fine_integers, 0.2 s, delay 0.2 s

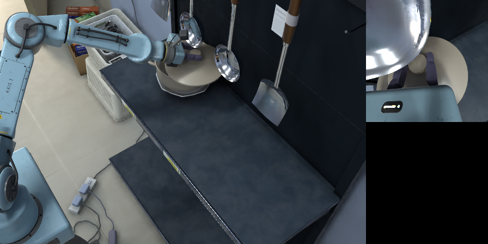R 765 112 195, 86 -35 -37, -37 -93 1, 38. Camera 180 -674 1114, 34 51 -79, 82 -57 -1
76470,11222,19452,23911,-4570,16172,3755

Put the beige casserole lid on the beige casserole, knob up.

76304,16230,19318,23714,-4441,16264,2188
